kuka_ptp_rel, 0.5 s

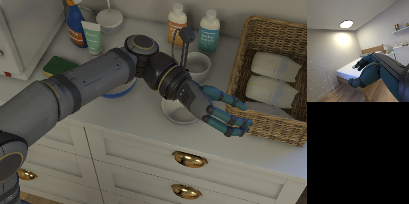R joints 71 4 45 103 91 -89 -8, 309 -373 400, 16 -94 -31, -93 -25 28, 35, tips 13 15 105, 18 63 106, 3 63 105. Torso joints 491. Camera -131 -357 998, 57 18 -80, 29 -96 -1

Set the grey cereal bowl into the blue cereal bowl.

PTP_REL {A1 -2.41, A2 -0.02, A3 0.79, A4 5.11, A5 -6.28, A6 9.18, A7 -8.40}
GRIP(20.8)
SET_thumb({thumb_x 0.0, thumb_y 1.5, thumb_z 0.1})
SET_index({index_x 0.0, index_y -0.5, index_z 0.1})
SET_middle({middle_x 0.0, middle_y -0.4, middle_z 0.0})
